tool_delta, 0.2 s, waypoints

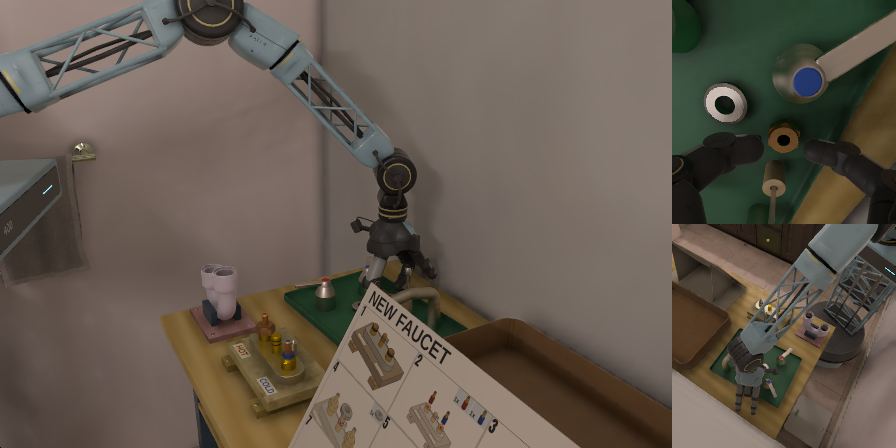R 113 626 1191, -1 100 0, 64 0 77, 35, tips 0 -31 158, 30 125 156, 0 28 160, -30 122 159. Camera 1453, 0 36 93, 100 1 0

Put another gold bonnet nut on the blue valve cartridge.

R500499510500500506500t500500499i500500500m500500500r500503497
